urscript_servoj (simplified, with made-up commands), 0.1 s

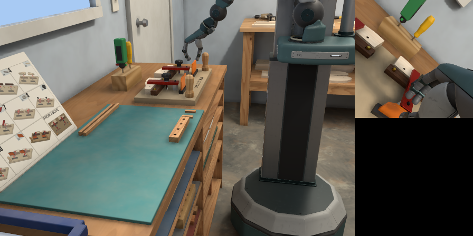R joints 100 24 128 -10 -4, -10 -483 913, -5 -1 -100, -11 -99 2, 24, tips 15 27 124, 24 66 126, 7 67 125. Torso joints 635. Base. Camera 1555 -171 1284, -89 -23 -39, -23 97 -3
servoj([1.7398, 0.4121, 2.2358, -0.1691, -0.0748])
rq_move(191)
set_thumb([0.015, 0.027, 0.124])
set_index([0.024, 0.066, 0.126])
set_middle([0.007, 0.067, 0.125])
set_torso([0.635])
set_base([0.000, 0.000, 0.0000])

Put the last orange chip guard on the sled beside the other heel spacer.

servoj([1.7404, 0.3669, 2.2434, -0.1316, -0.0754])
rq_move(159)
set_thumb([0.015, 0.016, 0.124])
set_index([0.024, 0.077, 0.126])
set_middle([0.007, 0.078, 0.125])
set_base([0.000, 0.000, -0.0001])
